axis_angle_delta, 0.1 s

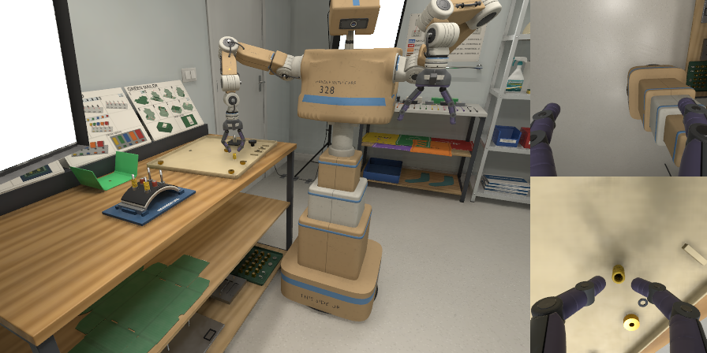R 268 -457 54, -1 0 -100, -64 77 0, 28, tips 0 -22 146, 0 22 146. L 389 332 285, 0 0 -100, 0 -100 0, 126, tips 0 75 146, 0 -74 147. Base. Camera 1462 299 485, -83 -41 -38, -44 90 -2

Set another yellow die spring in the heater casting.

right position: 0.0 0.0 -1.9; rotation: 0.11 -0.99 0.13 0.4; gripper: 2.8; thumb: 0.0 0.0 0.0; index: 0.0 0.0 0.0
left position: 0.0 0.0 0.0; rotation: -0.16 0.98 0.10 0.1
